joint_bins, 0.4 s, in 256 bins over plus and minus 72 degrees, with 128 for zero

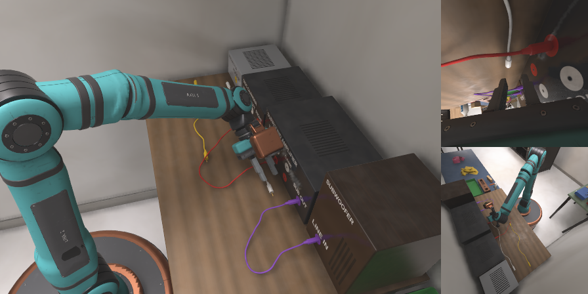R joints -41 1 120 -51 73 129, 581 228 839, 44 -60 -67, 87 46 16, 28. Camera 435 -369 1580, 1 69 -72, 100 -2 0

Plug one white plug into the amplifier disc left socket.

129 131 131 127 125 132 64
